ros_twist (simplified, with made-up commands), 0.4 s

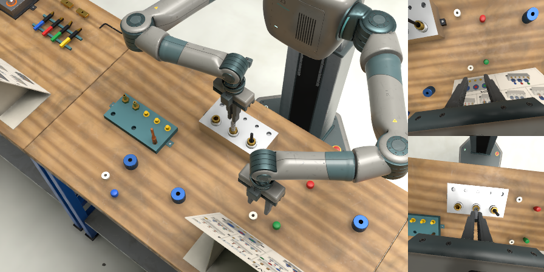R 451 -6 162, 0 0 -100, 4 100 0, 9. L 653 242 161, 0 0 -100, 0 100 0, 48. Base. Camera 1227 569 1701, -37 -34 -86, -62 78 -4

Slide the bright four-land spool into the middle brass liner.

right_twist: {linear: {x: 0.000, y: 0.000, z: -0.045}, angular: {x: 0.00, y: 0.00, z: 0.00}}
right_gripper: {position: 0.000}
left_twist: {linear: {x: 0.000, y: 0.000, z: 0.000}, angular: {x: 0.00, y: 0.00, z: 0.00}}
left_gripper: {position: 0.048}
cmd_vel: {linear: {x: 0.000, y: 0.000}, angular: {z: 0.000}}
